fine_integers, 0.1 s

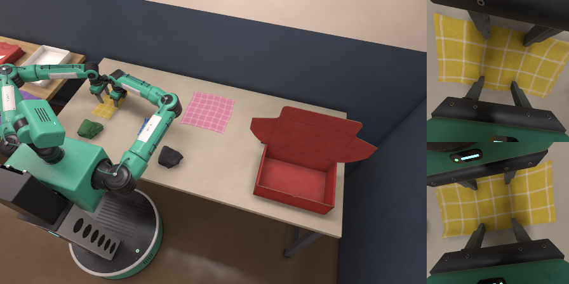R 586 97 836, 0 27 -96, 100 -1 -1, 60. L 587 194 834, 0 0 -100, -100 2 0, 60. Base. Camera -250 -738 2019, 52 15 -84, 30 -95 1
58581,9668,83552,-20888,-20564,-2817,6008,58738,19413,83371,21984,-22428,-5,6041,0,0,0

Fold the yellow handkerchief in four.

58528,9607,83024,-20876,-20547,-2681,5988,58697,19404,82810,21949,-22393,-127,5041,6,5,0
